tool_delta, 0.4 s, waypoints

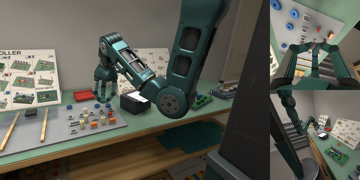R -127 267 565, -15 99 -3, 25 1 -97, 1, tips 0 -13 152, 7 4 150, -6 3 149. Base. Camera 365, 1 36 93, 100 -3 0

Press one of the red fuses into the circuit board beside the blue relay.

R625493455511505581513t500524486i480486482m522487482 B500500500
